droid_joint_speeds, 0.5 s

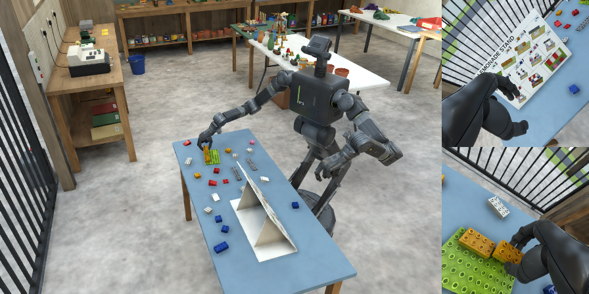R joints 16 39 -11 88 17 -68 42, 497 -436 54, 0 1 -100, 86 -51 -1, 25, tips 16 26 124, 24 66 125, 6 66 125, -10 43 56, -22 42 51. L joints 24 63 7 102 83 -90 -21, 423 423 313, 0 0 -100, -82 57 0, 47, tips 15 -15 124, 24 -78 125, 7 -77 125, -10 -40 66, -21 -39 59. Torso joints 335. Base. Camera 1476 1058 1260, -49 -67 -56, -79 61 -3

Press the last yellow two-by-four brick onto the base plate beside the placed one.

[0.01, -0.01, -0.01, -0.01, 0.00, 0.00, 0.00, 0.89, 0.000, 0.000, 0.000, 0.000, 0.000, 0.000, 0.000, 0.000, 0.000, 0.000, 0.000, 0.000, 0.000, 0.000, 0.000, 0.00, 0.00, 0.00, 0.00, 0.00, 0.00, 0.00, 0.51, 0.000, 0.000, 0.000, 0.000, 0.000, 0.000, 0.000, 0.000, 0.000, 0.000, 0.000, 0.000, 0.000, 0.000, 0.000, 0.000, 0.000, 0.000, 0.000]
